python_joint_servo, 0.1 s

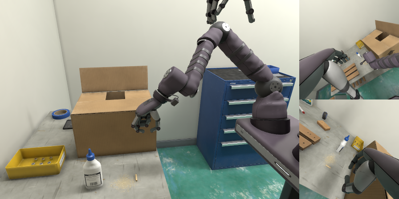R joints 8 36 29 111 -94 39 85, 664 -75 177, -1 0 -100, 100 0 -1, 9, tips 16 24 122, 16 61 123, 7 35 80, -9 32 70, -22 32 63. L joints -52 4 10 84 -42 88 55, 415 7 610, 0 0 -100, -100 0 0, 114, tips 15 24 137, 21 -109 141, 4 -109 141, -13 -110 136, -28 -111 118. Torso joints 583. Camera 753 611 612, -13 -92 -38, -99 14 0
right.servo_j([0.142, 0.623, 0.505, 1.944, -1.641, 0.676, 1.490])
right.gripper.move(0.009)
right.move_thumb(0.016, 0.024, 0.122)
right.move_index(0.016, 0.061, 0.123)
right.move_middle(0.007, 0.035, 0.080)
right.move_ring(-0.009, 0.032, 0.070)
right.move_little(-0.022, 0.032, 0.063)
left.servo_j([-0.910, 0.078, 0.172, 1.474, -0.736, 1.544, 0.966])
left.gripper.move(0.114)
left.move_thumb(0.015, 0.024, 0.137)
left.move_index(0.021, -0.109, 0.141)
left.move_middle(0.004, -0.109, 0.141)
left.move_ring(-0.013, -0.110, 0.136)
left.move_little(-0.028, -0.111, 0.118)
torso.move(0.583)

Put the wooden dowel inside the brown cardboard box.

right.servo_j([0.108, 0.815, 0.459, 1.818, -1.796, 0.689, 1.590])
right.move_index(0.015, 0.061, 0.123)
